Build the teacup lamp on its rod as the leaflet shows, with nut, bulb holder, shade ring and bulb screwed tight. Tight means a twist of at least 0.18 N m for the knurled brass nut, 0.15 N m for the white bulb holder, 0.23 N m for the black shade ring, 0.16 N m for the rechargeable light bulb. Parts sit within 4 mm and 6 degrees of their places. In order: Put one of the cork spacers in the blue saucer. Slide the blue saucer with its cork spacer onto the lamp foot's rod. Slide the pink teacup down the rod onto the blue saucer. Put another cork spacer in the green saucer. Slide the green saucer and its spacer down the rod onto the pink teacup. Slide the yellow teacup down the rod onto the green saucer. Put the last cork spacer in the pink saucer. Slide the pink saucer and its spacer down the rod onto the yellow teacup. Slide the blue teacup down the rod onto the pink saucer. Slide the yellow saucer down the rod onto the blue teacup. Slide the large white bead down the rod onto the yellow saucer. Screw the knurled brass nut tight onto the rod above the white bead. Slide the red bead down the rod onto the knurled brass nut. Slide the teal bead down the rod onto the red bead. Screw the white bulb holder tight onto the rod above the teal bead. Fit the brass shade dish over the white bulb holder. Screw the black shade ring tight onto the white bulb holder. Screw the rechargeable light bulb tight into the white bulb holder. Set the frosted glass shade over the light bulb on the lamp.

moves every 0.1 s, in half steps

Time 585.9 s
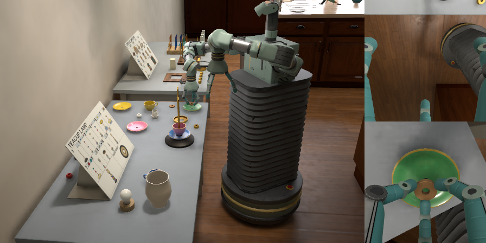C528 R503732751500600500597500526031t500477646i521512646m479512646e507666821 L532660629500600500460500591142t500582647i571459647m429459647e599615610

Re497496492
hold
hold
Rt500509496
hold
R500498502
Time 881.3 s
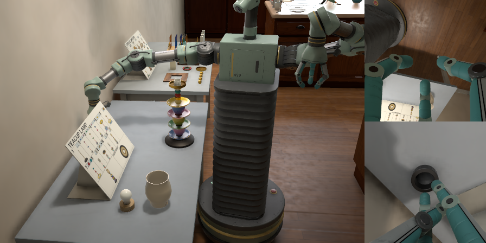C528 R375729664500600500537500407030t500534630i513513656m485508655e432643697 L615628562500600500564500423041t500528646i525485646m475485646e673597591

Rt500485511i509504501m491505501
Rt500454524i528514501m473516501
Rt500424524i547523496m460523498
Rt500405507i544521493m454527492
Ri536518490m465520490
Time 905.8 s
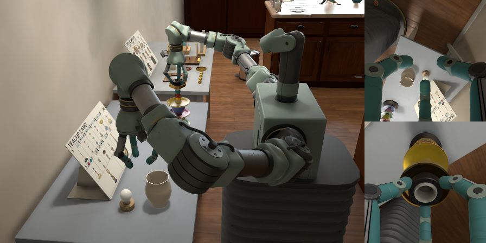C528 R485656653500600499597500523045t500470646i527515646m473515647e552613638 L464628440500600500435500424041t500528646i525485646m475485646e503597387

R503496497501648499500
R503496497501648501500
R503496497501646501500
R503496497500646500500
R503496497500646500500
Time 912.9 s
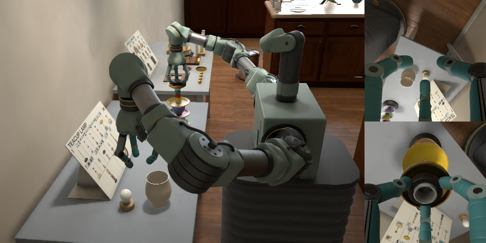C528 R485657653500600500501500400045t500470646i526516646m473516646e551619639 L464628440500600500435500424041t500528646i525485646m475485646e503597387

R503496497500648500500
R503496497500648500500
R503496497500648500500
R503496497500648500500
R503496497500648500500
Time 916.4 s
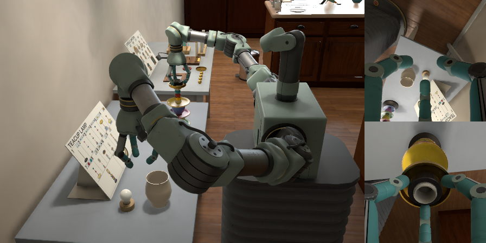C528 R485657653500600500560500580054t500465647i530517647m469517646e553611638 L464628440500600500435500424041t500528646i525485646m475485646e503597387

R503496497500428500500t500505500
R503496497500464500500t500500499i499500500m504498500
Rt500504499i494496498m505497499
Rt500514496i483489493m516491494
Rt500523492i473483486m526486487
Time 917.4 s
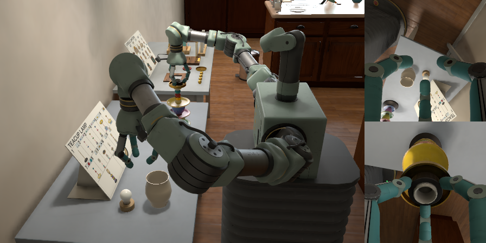C528 R485657653500600500550500587045t500469646i526516646m474515646e553611637 L464628440500600500435500424041t500528646i525485646m475485646e503597387

R501496499500630500500
R501496499501638499500
R501496499501640499500
R501496499503642500500
R503496500501640501500
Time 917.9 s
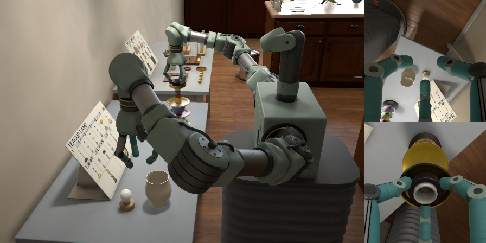C528 R485657653501600500600499503045t500469646i526517646m474515646e552613638 L464628440500600500435500424041t500528646i525485646m475485646e503597387

R503496500501634501500
R503496500500624500500i472480484m528485485
R501496499500610500500
R503496500500596500500
R503496500500582500500
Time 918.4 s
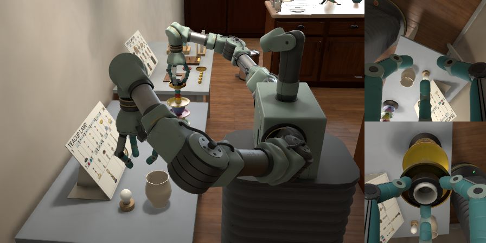C528 R485657653500600500569500427045t500469646i527516646m474516646e552615638 L464628440500600500435500424041t500528646i525485646m475485646e503597387

R504496499500572500500
R504496499500562500500
R504496499500554500500
R504496499500546500500
R504496499500542500500
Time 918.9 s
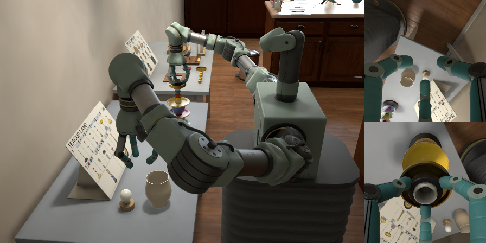C528 R485657653500600500532500405045t500469646i527516646m474516646e552617639 L464628440500600500435500424041t500528646i525485646m475485646e503597387

R504496499500542500500
R504496499500542500500m527483485
R504496499500542500500
R504496499500540500500
R504496499500540500500
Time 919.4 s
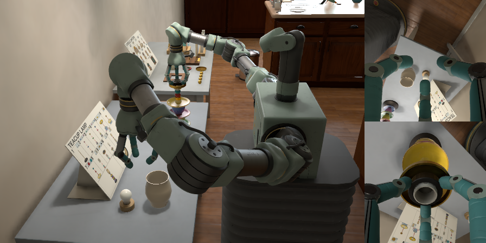C528 R485657653500600500502500400045t500469646i527515646m474516646e552617639 L464628440500600500435500424041t500528646i525485646m475485646e503597387

R503496497500540500500
R504496499500540500500
R504496499500542500500
R504496499500542500500i470483484m526482485
R504496499500542500500
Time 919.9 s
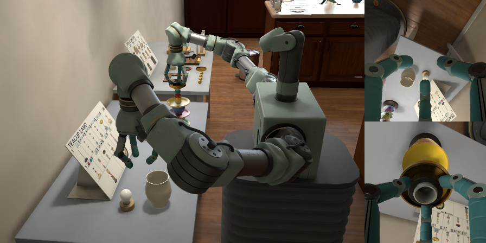C528 R485657653500600500472500404045t500469646i528514646m475517646e552618639 L464628440500600500435500424041t500528646i525485646m475485646e503597387

R504496499500542500500
R504496499500542500500
R504496499500538500500i469485484m524480486
R503496497500498500500
Ri467488484m521478486
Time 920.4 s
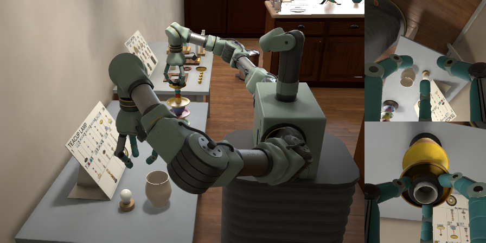C528 R485657653500600500456500410045t500469646i529513646m476517645e551619639 L464628440500600500435500424041t500528646i525485646m475485646e503597387

hold
Ri467487483
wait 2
R503496497500506500500
R503496497500510500500
hold
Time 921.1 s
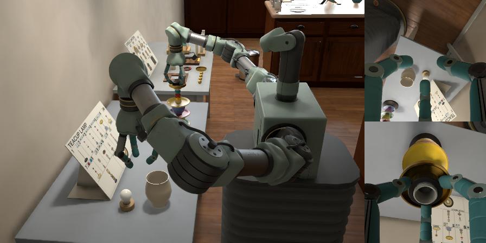C528 R485657653500600500458500409045t500469646i528514646m475516646e551619639 L464628440500600500435500424041t500528646i525485646m475485646e503597387

hold
Ri467487484m523478486
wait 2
Rt500516494i478491491m516487492
Rt500504499i494498499m504496499
Rt500499500i501500500m499500500
Rt500498500i502501500m498501500
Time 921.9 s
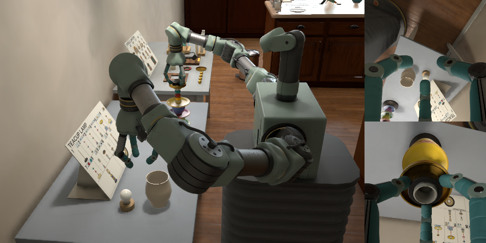C528 R485657653500600500456500410049t500467646i530514647m474518646e551619639 L464628440500600500435500424041t500528646i525485646m475485646e503597387

Rt500497500i502502500m497501500
Ri502502500
Rt500498500
Rt500499500m498500500
Ri501501500
hold
Ri501502500m499501500
hold
Ri502502500
hold
Rm499501500
R503480497
R503456497t500499500i503502500m497502500
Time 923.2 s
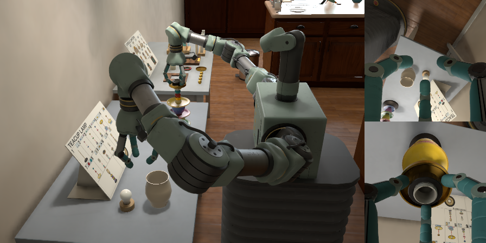C528 R485657653500600500456500410055t500465646i532517646m471519646e551618639 L464628440500600500435500424041t500528646i525485646m475485646e503597387

R495440482t500496500i503503500m495502500
R487436459i502502500e477460483
R475444428t500497500m497500501e471460481
R465454402
R457476383t500499500
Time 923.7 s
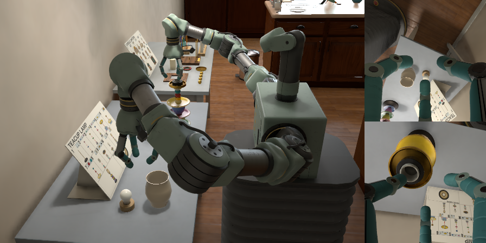C528 R481646644500600500456500410063t500461646i535520646m466520647e547611636 L464628440500600500435500424041t500528646i525485646m475485646e503597387

R453502376
R454530378
R456548382
R457558383499500501500
R459562385
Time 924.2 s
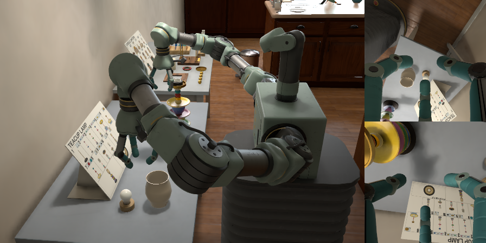C528 R471652618501600501456501410064t500460646i535520646m466520647e536614632 L464628440500600500435500424041t500528646i525485646m475485646e503597387

R457564383
R457564383
R457564383
R459562385
R459564385
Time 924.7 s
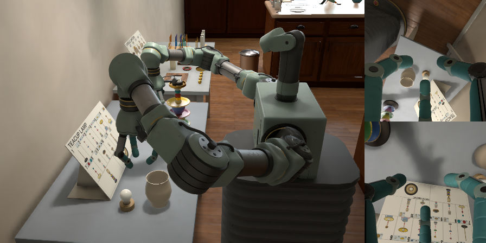C528 R462665596500600500456501410064t500460646i535520646m466520647e522623625 L464628440500600500435500424041t500528646i525485646m475485646e503597387

R457564386
R457564386
R457564386
R459564385
R457564386
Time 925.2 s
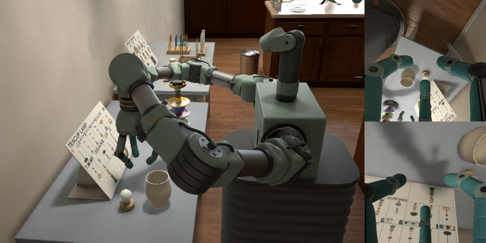C528 R451680569500600500456500410064t500460646i535520646m466520647e506632612 L464628440500600500435500424041t500528646i525485646m475485646e503597387

R457562386
R457562386
R459564387
R459566387
R462566393
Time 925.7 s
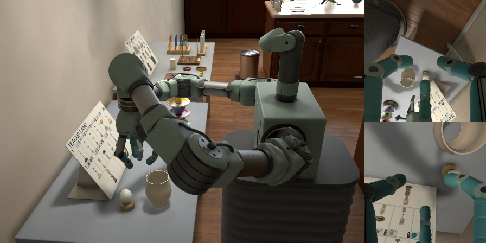C528 R441694545501600500456500410064t500460646i535520646m466520647e493641592 L464628440500600500435500424041t500528646i525485646m475485646e503597387

R465564402
R470560416500500503500
R475554431
R481550448
R487548462
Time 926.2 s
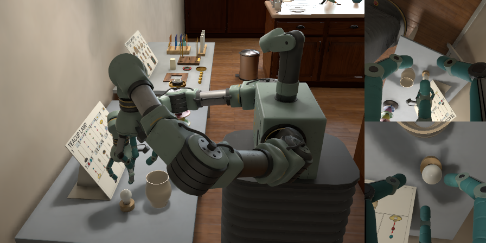C528 R434708527500600501456501410064t500460646i535520646m466520647e488649573 L464629439500600500435500424041t500528646i525485646m475485646e503597387

R493538476
hold
hold
hold
hold
hold
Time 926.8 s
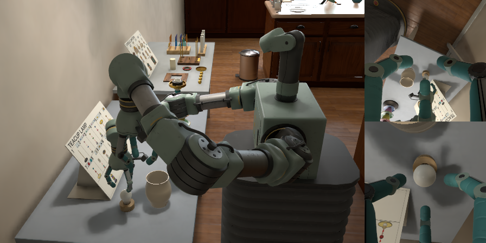C528 R433713523500600500456500410064t500460646i535520646m466520647e487652569 L464628439500600500435500424041t500528646i525485646m475485646e503597387

hold
R504498504
R503498506
R503498506
hold
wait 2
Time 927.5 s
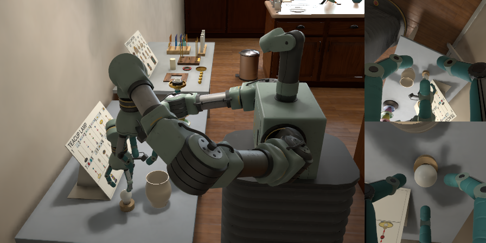C528 R433713524500600500456500410064t500460646i535520646m466520647e487652570 L464628439500600500435500424041t500528646i525485646m475485646e503597387

R504516501
R504534501
R504548501
R504550501
R504544501
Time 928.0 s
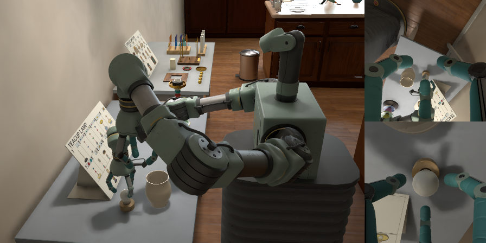C528 R433721524500600500456500410064t500460646i535520646m466520647e488656569 L464628439500600500435500424041t500528646i525485646m475485646e503597387

R504536501
R503524500
R503518500t500504500i497498500m504498500
R503510500t500512500i490495500m511494500
Ri490495500m511494500
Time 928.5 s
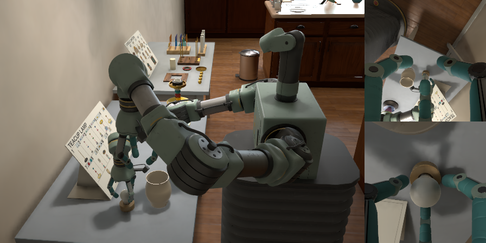C528 R433726524500600500456500410051t500467647i530517646m471517647e489660567 L464628439500600500435500424041t500528646i525485646m475485646e503597387

R503500503t500511500i490495500m510494500
Rt500505500i496498500m505497500
Rt500502499i497498499m504497498
Rt500506497i492495496m509494495
Rt500510495i487492494m514491493
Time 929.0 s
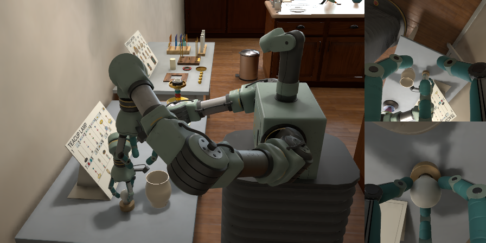C528 R433727524500600500456500410042t500471646i526515646m476514646e489660567 L464628439500600500435500424041t500528646i525485646m475485646e503597387

Rt500511496i486493495m514492494
Ri487493495
hold
R503490500
R503480500
R503464500
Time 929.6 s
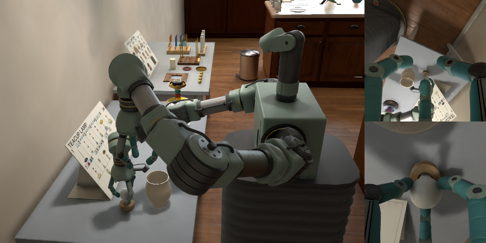C528 R433725524500600500456500410041t500472646i525514646m476514646e489660567 L464628439500600500435500424041t500528646i525485646m475485646e503597387

R503450503
R506432508500494500500
R512420522500484500500
R518412539500472500500
R523412556499458499500
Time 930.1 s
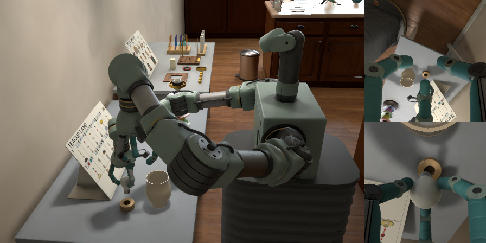C528 R435710528499600500465500406041t500472646i525514646m476514646e488651573 L464629439500600501435500424041t500528646i525485646m475485646e503597387

R532412573499444499500
R538408593500428500500
R546406608500416500500
R550408618501408499500
R553412624501404499500
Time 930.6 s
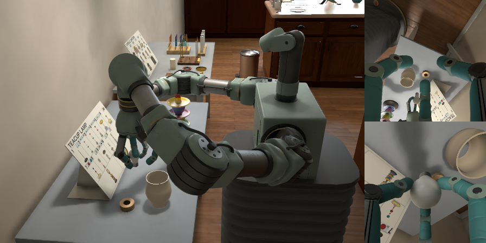C528 R443691548499600500522500402041t500472646i525514646m476514646e494636594 L464628440500600500435500424041t500528646i525485646m475485646e503597387

R553412624501402499500
R554412625500400497500
R553414624500400497500
R553414626501400499500
R551414625500400500500
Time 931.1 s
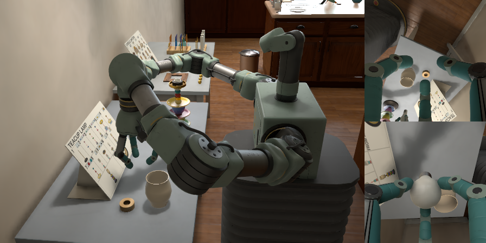C528 R454673575500600500582500442041t500472646i525514646m476514646e510621615 L464628440500600500435500424041t500528646i525485646m475485646e503597387

R551412625500400500500
R553414624501400499500
R553414624501398499500
R553414624501398499500
R553412624500398500500
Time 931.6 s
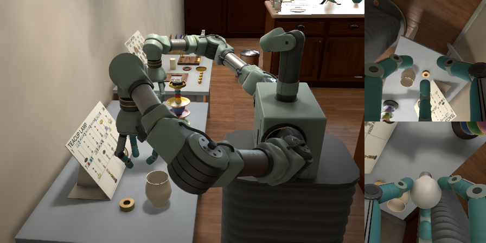C528 R464657600500600500600500505041t500472646i525514646m476514646e529608626 L464628440500600500435500424041t500528646i525485646m475485646e503597387

R553412624500400500500
R551414622501400499500
R551416619501402499500
R550422618501402499500
R550430615503404500500
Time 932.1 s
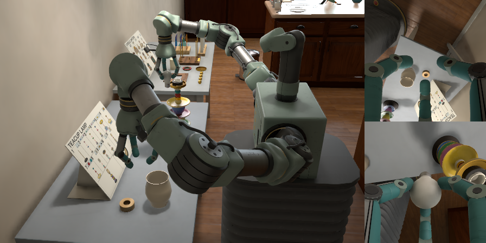C528 R475638629500600499566500575041t500472646i525514646m476514646e543598630 L464628440500600500435500424041t500528646i525485646m475485646e503597387

R548446611503408500500
R545466603503414500500e517490503
R538488590501426499500
R532504573501438499500
R526514556501452499500
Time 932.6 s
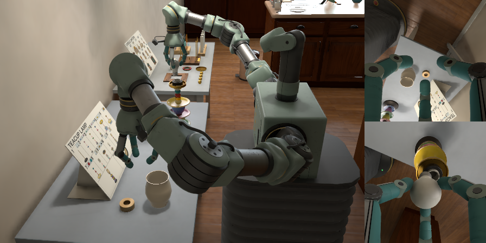C528 R483634649500600500516500599041t500472646i525514646m476514646e548596631 L464628440500600500435500424041t500528646i525485646m475485646e503597387

R520520539500464500500
R513520524500478500500
R509512511501488501500
hold
hold
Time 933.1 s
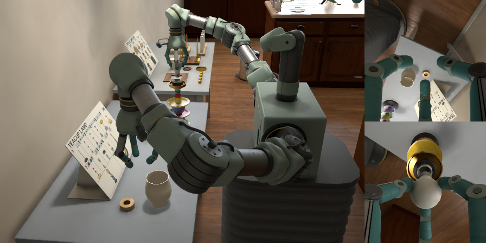C528 R485638654500600500502500600041t500472646i525514646m476514646e550598632 L464628440500600500435500424041t500528646i525485646m475485646e503597387

hold
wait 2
R503496494
R501496493
Rm512491495
hold
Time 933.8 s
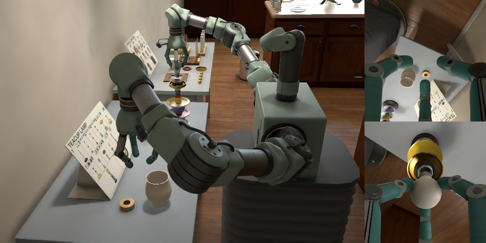C528 R485638653500600500502500600041t500472646i525514646m476514646e550598632 L464628440500600500435500424041t500528646i525485646m475485646e503597387

hold
hold
R503500497
R503504497
R503508497
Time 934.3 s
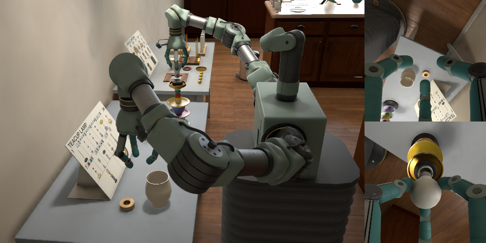C528 R485638653500600500502500600041t500472646i525514646m476514646e550598632 L464628440500600500435500424041t500528646i525485646m475485646e503597387

R503508497
R503510497
R504510496m513493495
R504510496
R503508497
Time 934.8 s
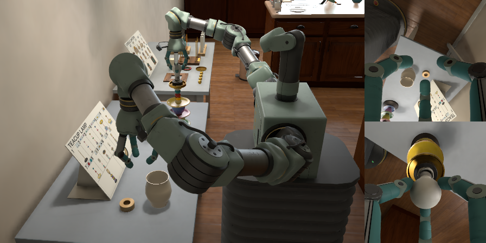C528 R485641653500600500502500600041t500472646i525514646m476514646e551600633 L464628440500600500435500424041t500528646i525485646m475485646e503597387

R503508497
R503508497
R503506497
R503504497
R503502497e490510502
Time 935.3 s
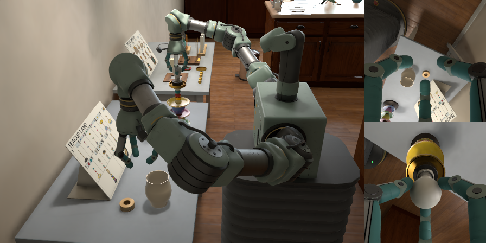C528 R485643653500600500502500600041t500472646i525514646m476514646e551602634 L464628440500600500435500424041t500528646i525485646m475485646e503597387

R503502497e489514503
R504502499
R503502497
R503502497
R503504497
R503496497
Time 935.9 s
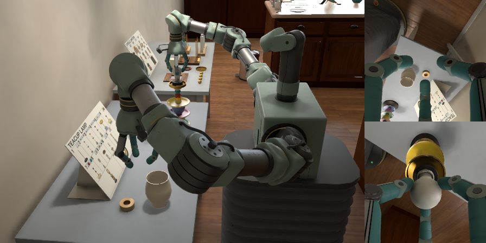C528 R485644653500600500502500600041t500472646i525514646m476514646e551604635 L464628440500600500435500424041t500528646i525485646m475485646e503597387

hold
hold
hold
hold
hold
R503496497500546500500t500513496i484491494m516490494
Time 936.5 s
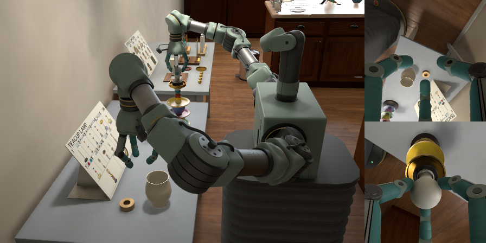C528 R485644653500600500503500600041t500472646i525514646m476514646e551604635 L464628440500600500435500424041t500528646i525485646m475485646e503597387

R503496497500592500500t500519492i476487488m524486488
R503496497500628500500t500521491i474486487m525484487
R503496497500638500500
R503496497500640500500
R504496499500642500500
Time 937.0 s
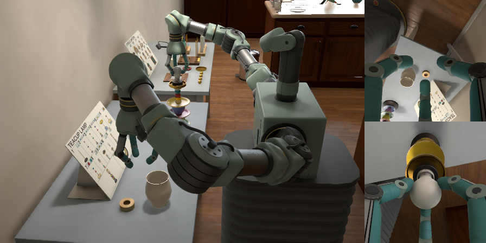C528 R485644653500600500582500558039t500473646i525514646m477514646e550606635 L464628440500600500435500424041t500528646i525485646m475485646e503597387

R504496499501642501500
R503496497501642501500
R503496497501640501500
R503496497500640500500
R503496497500642500500
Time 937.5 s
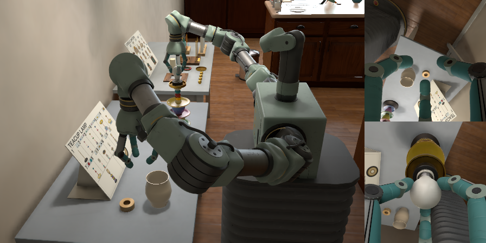C528 R485644653500600500591500459039t500473646i525514646m476514646e550608636 L464628440500600500435500424041t500528646i525485646m475485646e503597387

R503496497500642500500e491502497
R503496497501642501500
R503496497501640501500e497496497
R503496497501640501500
R503496497500640500500
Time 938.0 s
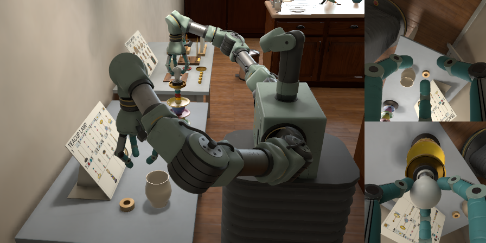C528 R485644653500600500510501401039t500473646i525514646m476514646e550609636 L464628440500600500435500424041t500528646i525485646m475485646e503597387

R503496497500642500500e493498496
R503496497500642500500
R503496497501642501500
R503496497501642501500e494498497
R503496497500642500500
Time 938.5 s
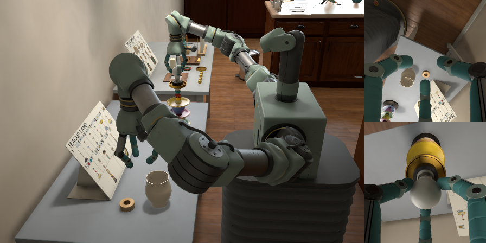C528 R485645653500600501419500441039t500473646i525514646m476514646e550610636 L464628440500600500435500424041t500528646i525485646m475485646e503597387

R503496497500640500500e493492496
R503496497500640500500
R503496497501642501500e497494497
R503496497501642501500
R503496497501636501500t500516493i480490491m519488491
